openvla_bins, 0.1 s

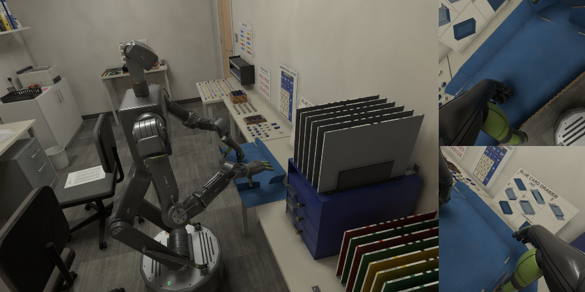R 193 145 1238, 40 62 67, 69 -69 23, 96, tips 14 -13 123, 21 106 124, 4 107 126, -12 107 122, -28 105 102. L 69 82 1441, -19 86 47, -98 -13 -16, 76, tips 15 1 125, 20 -91 125, 4 -90 125, -12 -87 121, -27 -85 110. Base. Camera 834, -10 -86 -50

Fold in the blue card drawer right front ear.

125 124 136 128 135 131 255 128 128 128 128 128 128 128 128 128 128 128 128 128 128 128 128 128 128 128 128 128 198 128 128 128 128 128 128 128 128 128 128 128 128 128 128 128 128 128 128
